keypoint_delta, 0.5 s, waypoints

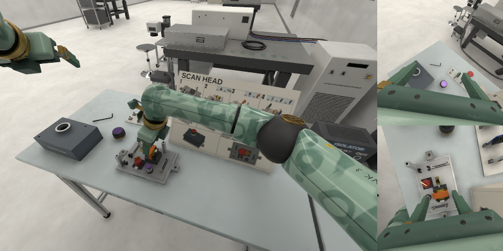R -131 428 351, -25 96 9, 33 0 94, 57. L -371 176 420, -22 64 73, 96 0 28, 110. Base. Camera 531, 0 69 72, 100 0 0

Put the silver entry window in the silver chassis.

R596442477467493513514494529 L501499499500500501500500501 B500499500
